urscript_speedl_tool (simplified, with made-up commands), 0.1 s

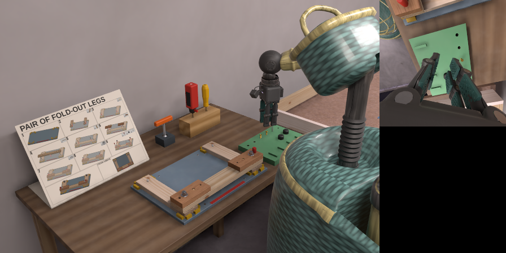R 265 723 1426, -1 100 0, -21 0 98, 25. Camera 862, -2 46 89, 100 5 0

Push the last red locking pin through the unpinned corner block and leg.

speedl(in_tool([-0.097, 0.137, 0.011, 0.06, 0.06, 0.69]), a=5)
rq_move(198)
